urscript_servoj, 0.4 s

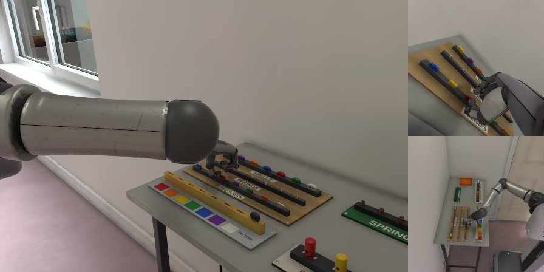R joints 85 45 74 108 36 61 -95, 546 -90 810, 10 0 -100, 99 -3 10, 4, tips 15 28 91, 15 51 91, 5 37 62, -8 34 55. Torso joints 719. Base. Camera 8 -771 1265, 54 75 -38, 80 -60 -5
servoj([1.4922, 0.7864, 1.2940, 1.8786, 0.6290, 1.0692, -1.6645])
rq_move(244)
set_thumb([0.015, 0.028, 0.091])
set_index([0.015, 0.051, 0.091])
set_middle([0.005, 0.037, 0.062])
set_ring([-0.008, 0.034, 0.055])
set_torso([0.719])
set_base([0.000, 0.000, 0.0000])

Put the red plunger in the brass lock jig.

servoj([1.4749, 0.7776, 1.2856, 1.8603, 0.6083, 1.0590, -1.6457])
set_thumb([0.014, 0.027, 0.091])
